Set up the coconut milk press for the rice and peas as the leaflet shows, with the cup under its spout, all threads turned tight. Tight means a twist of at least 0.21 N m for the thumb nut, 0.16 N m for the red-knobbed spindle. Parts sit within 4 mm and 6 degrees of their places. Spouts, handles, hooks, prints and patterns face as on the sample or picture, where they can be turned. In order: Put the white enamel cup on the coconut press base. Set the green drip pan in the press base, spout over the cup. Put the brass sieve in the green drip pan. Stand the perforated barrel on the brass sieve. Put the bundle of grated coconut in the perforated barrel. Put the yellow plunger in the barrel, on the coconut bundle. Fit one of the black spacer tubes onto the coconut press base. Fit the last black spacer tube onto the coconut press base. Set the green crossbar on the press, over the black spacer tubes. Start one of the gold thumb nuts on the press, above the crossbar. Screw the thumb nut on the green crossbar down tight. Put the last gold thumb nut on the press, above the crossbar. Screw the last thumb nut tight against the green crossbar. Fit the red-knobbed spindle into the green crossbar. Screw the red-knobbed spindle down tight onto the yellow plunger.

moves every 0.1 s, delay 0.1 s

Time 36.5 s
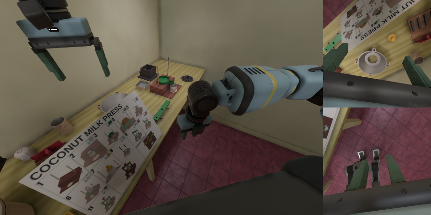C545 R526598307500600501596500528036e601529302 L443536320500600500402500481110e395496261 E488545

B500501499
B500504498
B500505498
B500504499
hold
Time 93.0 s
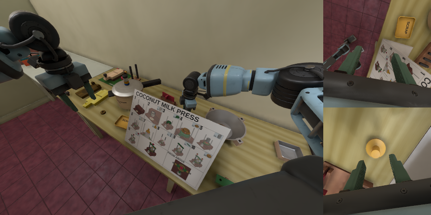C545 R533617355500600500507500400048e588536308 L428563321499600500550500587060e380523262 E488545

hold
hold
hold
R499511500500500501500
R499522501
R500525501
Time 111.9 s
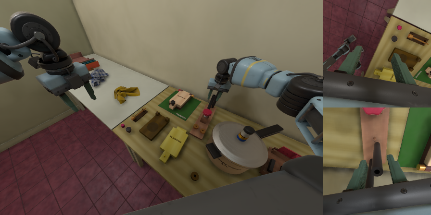C545 R579609379500600500406500535038e596542305 L428563321499600500550500587060e380523262 E488545

hold
hold
hold
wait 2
R500487500
R499472499
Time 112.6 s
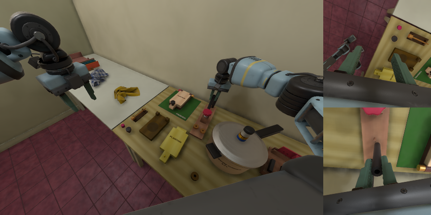C545 R579608379500600500406501535018e596542305 L428563321499600500550500587060e380523262 E488545

R496457494e509477495
R493449487e514472491
R489443480e517471487
R487441475
R485441474
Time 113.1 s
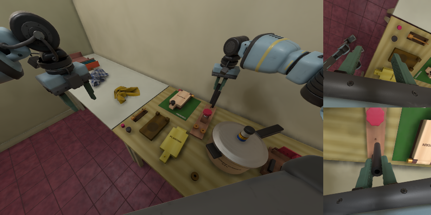C545 R575581373500600501406500535018e602530302 L428563321499600500550500587060e380523262 E488545

R484442473
R484442472e505475490
R484443471e503475490
R484447472e500478492
R485453474e498481494
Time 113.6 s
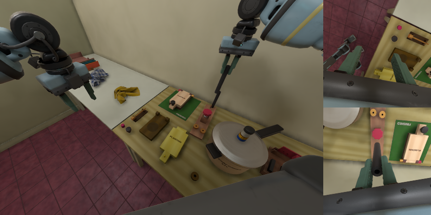C545 R566550357501600501406500535018e607517296 L428563321499600500550500587060e380523262 E488545

R488467479e498486495
R491480484
R495492491
R498497498
hold
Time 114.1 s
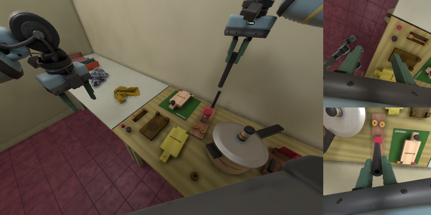C545 R562536348501600500407501536018e607510293 L428563321499600500550500587060e380523262 E488545

hold
hold
B500499496
B500498490
B500496483
B499495476
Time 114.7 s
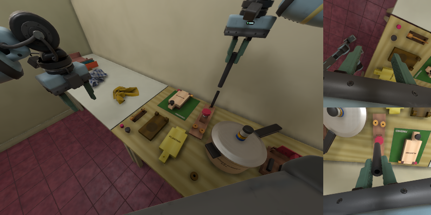C545 R562536349501600500407501536018e607510293 L428563321500600500550500586060e380523262 E488545

B499494469
B500492463
B500491457
B499490451
B499488445
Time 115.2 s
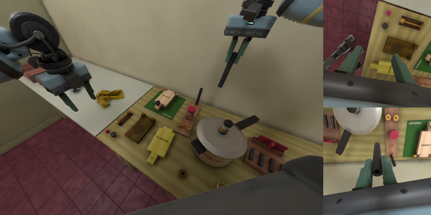C545 R562536349501600500407500536018e606510293 L428563321500600500550500586060e380523262 E488545

B499487440
B499487435
B498486431
B498485428
B499484425
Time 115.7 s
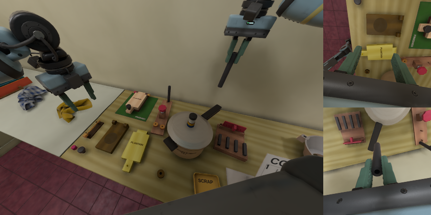C545 R562536349501600500407500536018e607510293 L428563321500600500550500586060e380523262 E488545

B499484422
B498484420
B498483419
B498483418
B498483417
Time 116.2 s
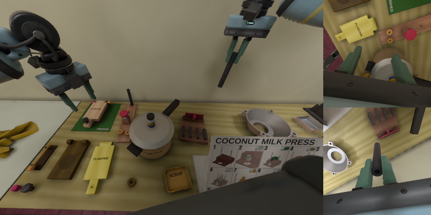C545 R562536349500600500407500536018e606510293 L428563321499600500550500587060e380523262 E488545

B498483418
B499483420
B499484421
B498484423
B498484426
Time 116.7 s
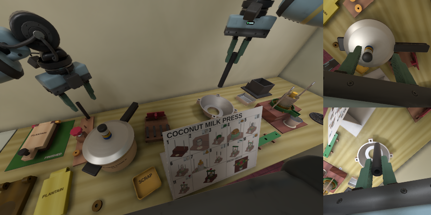C545 R562536349500600500407500535018e606510293 L428563321499600500550500587060e380523262 E488545

B498485429
B499487433
B499487438
B499488443
B499489448
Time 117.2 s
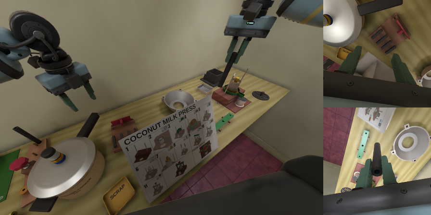C545 R562536349500600500407500535018e606510293 L428563321499600500550500587060e380523262 E488545

B499491453
B500492459
B500493466
B500494473
B500495479
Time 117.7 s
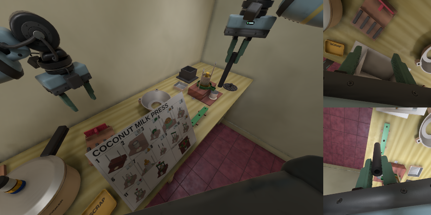C545 R562536349500600500407500535018e608510292 L428563321499600500550500587060e381523264 E488545

B500497486
B500499493
hold
hold
hold
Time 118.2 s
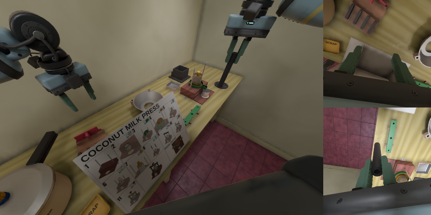C545 R562536349500600500407500535018e606510293 L428563321499600500550500587060e380523262 E488545

hold
L489496496500498501500
L475493491500497501500
L460497485500495502500
L448504480500493503500
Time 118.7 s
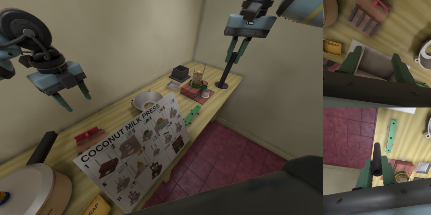C545 R562536349500600500407500536018e606510293 L423561319498600500548501588060e377523259 E488545

L441510478500492503500
L440514478500492503500
L439515478500492504500
L439515477500492504479e481508462
L439514477500492503500e484507462
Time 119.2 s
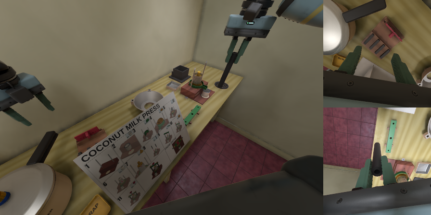C545 R562536349500600500407500536018e606510293 L392567308493600500535503594060e363528239 E488545

L439514477500492503500e487508463
L439515477500492504500
L439514478501492504500
L439515478501492504500
L439514477501492504500
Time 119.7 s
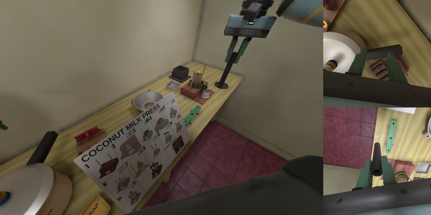C545 R562536349501600500407500536018e606510293 L357575295487599499520504598039e356533220 E488545

L439515477501492504500
L439514478501492504500
L439515478501492504500
L440515478502492504500
L445517480502492504500
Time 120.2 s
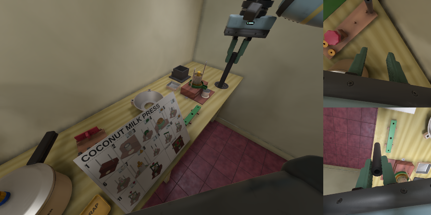C545 R562536349501600500407500536018e606510293 L323583283480598498504503600039e354537209 E488545

L451519482501493504500
L463518487501496503500e499500504
L476515492501498502500
L489508498501499501500
L497503500
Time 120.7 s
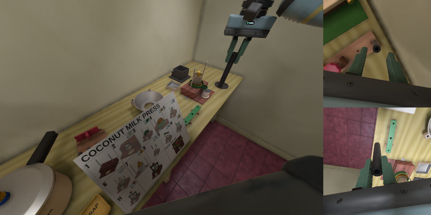C545 R562536349501600500407501536018e606510293 L300592274476597498494500600039e354538209 E488545

hold
hold
L501508501
L501517501
L501524501
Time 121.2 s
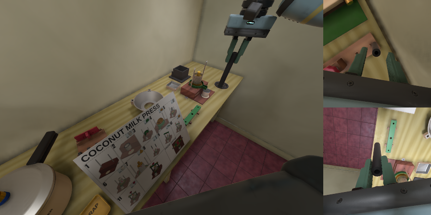C545 R562536349501600500407500536018e606510293 L299596274475597498493500600039e354539210 E488545

L500527501
L500523501
L500516500
L500508500
L500503499
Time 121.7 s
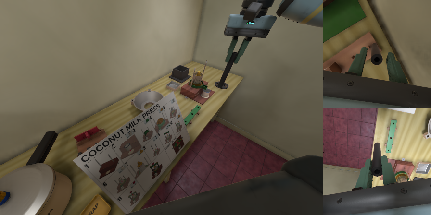C545 R562536349501600500407500536018e606510293 L299607274476597498493500600039e355541211 E488545

hold
L500500500500500500470
hold
hold
hold
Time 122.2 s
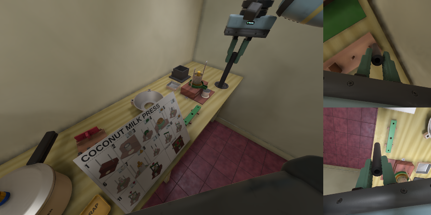C545 R562536349501600500407500536018e606510293 L299608274476597498493500600018e354542211 E488545

hold
hold
R490496501 L500487500
R479494503 L502472500
R465499504 L510460501
R456507505 L520452503
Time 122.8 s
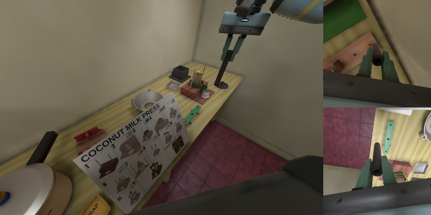C545 R555535349501600500407501536018e603508295 L300599274475597498493500600018e354540210 E488545

R454513506e472498513 L531449505
R458518506 L539450506
R469518504 L543457507
R482516503 L542466506
R492508501 L535480505
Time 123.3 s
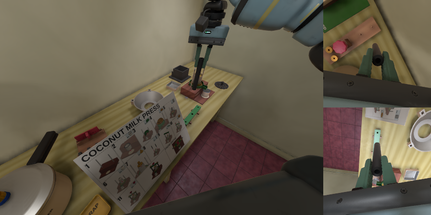C545 R534543352501600500406501535018e589509302 L319574277475597498493500600018e354536205 E488545

L526492504
L514499503
L505500501
R500500500
hold
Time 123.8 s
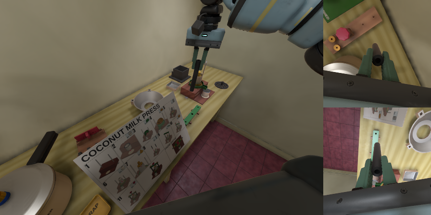C545 R533545352500600500406500535018e588510303 L328570278475597498493500600018e354535205 E488545

hold
B501499500
B502497501
B502494502
B503491503
B505489504
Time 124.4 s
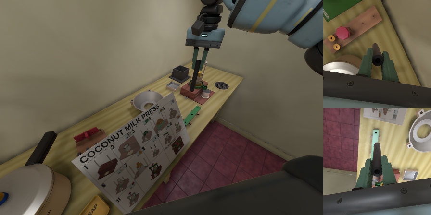C545 R533545352500600500406500535018e588510302 L328570278475597498493500600018e354535205 E488545

B506487504
B507484505
B508482506
B509480506
B509478507
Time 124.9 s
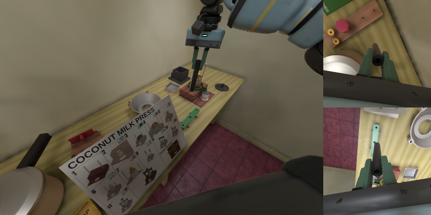C545 R533545352500600500406500535018e587510302 L328570278475597498493500600018e353536205 E488545

B510476508
L500500500 B511474508
B512472508
B513470509
B514469510
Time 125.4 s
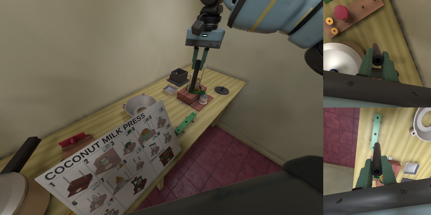C545 R533545352500600500406500535018e587510301 L328570278475597498493500600018e353536205 E488545

B515468511
B515466511
B515465511
B516464511
B516463512
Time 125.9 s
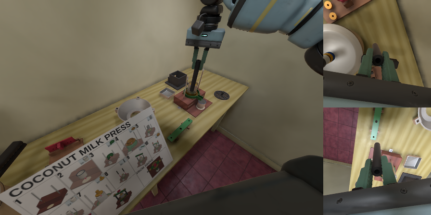C545 R533545352500600500406500535018e586510301 L328570278475597498493500600018e352536205 E488545

B516462512
B517462512
B517461512
B517461512
B518461512
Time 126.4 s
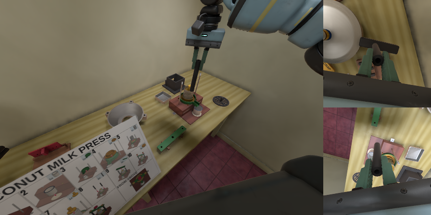C545 R533545352500600500406500535018e586510301 L328570278475597498493500600018e352536205 E488545

B518461513
B517461513
B517461512
B517462512
B516463512
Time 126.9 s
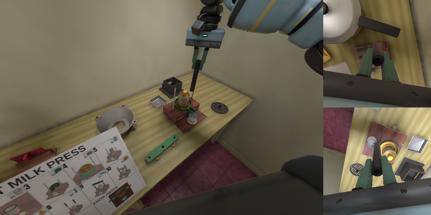C545 R533545352500600500406500535018e586510301 L328570278475597498493500600018e352536205 E488545

B516463511
B516464511
B515466511
B514467511
B514468510
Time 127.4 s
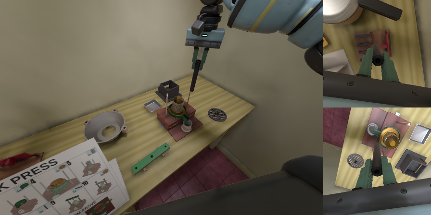C545 R533545352500600500406500535018e586510301 L328570278475597498493500600018e352535205 E488545

B513469510
B513471509
B512473508
B511475508
B510477508
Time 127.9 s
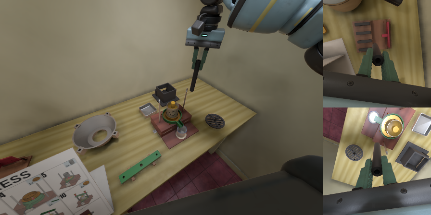C545 R533545352500600500406500535018e587510301 L328570278475597498493500600018e353535205 E488545

B509479507
B508481506
B507483505
B506486504
B505488504
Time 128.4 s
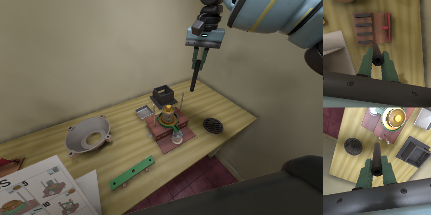C545 R533545352500600500406500535018e587510302 L328570278475597498493500600018e353535205 E488545

B505490503
B504492502
B502495501
hold
hold
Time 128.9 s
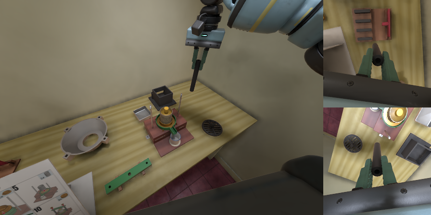C545 R533545352500600500406500535018e587510302 L328570278475597498493500600018e354535205 E488545

hold
hold
hold
hold
hold
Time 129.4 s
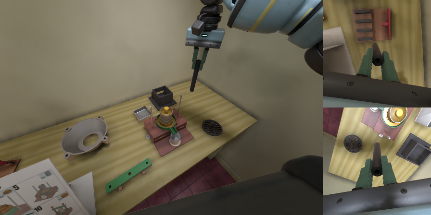C545 R533545352500600500406500535018e588510303 L328570278475597498493500600018e354536205 E488545

R499499500500499500500
R496493502500493500500
R492487503500486500500
R485487506500475500500
R481493508500466500500
R480505509500463500500
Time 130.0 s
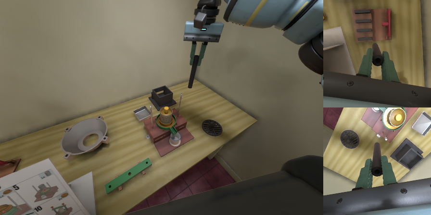C545 R529540354500600500401500513018e582508304 L328570278475597498493500600018e354536205 E488545

R481514508500466500500e483504505
R487519506500476500500e490505504
R492517504501486500500e496508504
R496512502501493500500
R499504500
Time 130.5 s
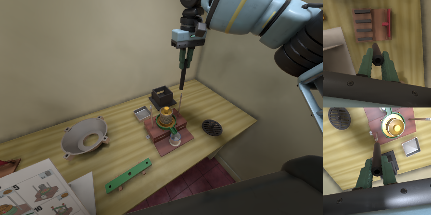C545 R521547358501600500407501462018e575512307 L328570278475597498493500600018e354536205 E488545

hold
hold
hold
R501500498
R503501496
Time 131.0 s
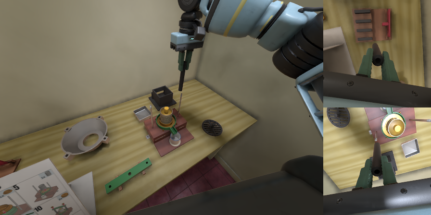C545 R520548358501600501408501460018e575512307 L328570278475597498493500600018e354536205 E488545

R503501495
R503502495499500500500
R502503496
R502504497
R502504497
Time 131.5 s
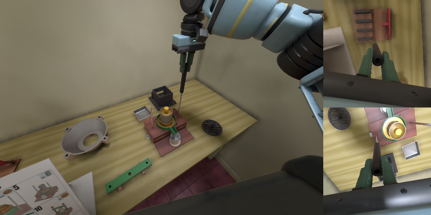C545 R522549355501600500408501460018e578513307 L328570278475597498493500600018e354536205 E488545

R502505498
R500505499
R500506500
R500507500
R500500500
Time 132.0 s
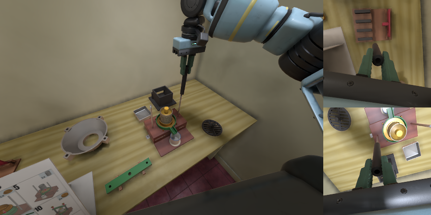C545 R522551355501600500408501460018e580514307 L328570279475597498493500600018e354536205 E488545

hold
hold
hold
hold
hold
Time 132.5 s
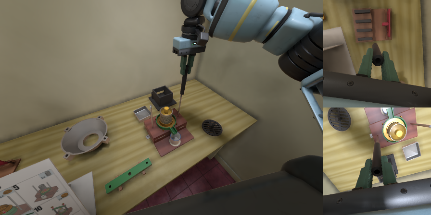C545 R522551354501600500408501460018e580514307 L328570278475597498493500600018e354536205 E488545

R500501501
hold
R499501502
R498501503
hold
R500500499
hold
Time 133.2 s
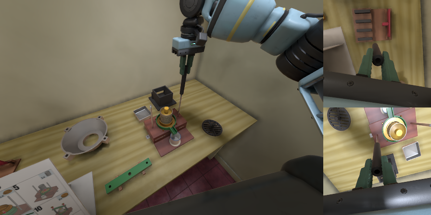C545 R522551355501600499408501460018e578514307 L328570278475597498493500600018e354536205 E488545

hold
hold
R500500500
R500502500
R501505499501500501500
R501506499
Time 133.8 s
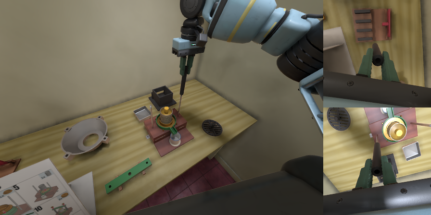C545 R522552355501600500408501460018e579514307 L328570278475597498493500600018e354536205 E488545

R500505500
R500505500
R500506500
R500506500
R500506500
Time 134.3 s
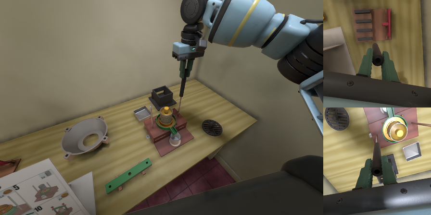C545 R522555355500600501408500460018e581516307 L328570278475597498493500600018e354536205 E488545

R500505500
R500503500
R500501500
hold
hold
R500507500
